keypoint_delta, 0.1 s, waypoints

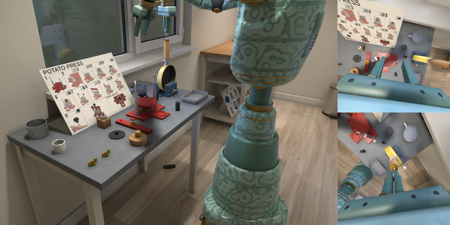R -11 180 1451, -1 100 0, -54 0 84, 5. L -132 166 1231, -28 94 19, 57 0 82, 46. Base. Camera 1312, 0 42 91, 100 -1 0

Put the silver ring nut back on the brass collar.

R500508500497500504503500496 L500501500498499496503499503 B500500500
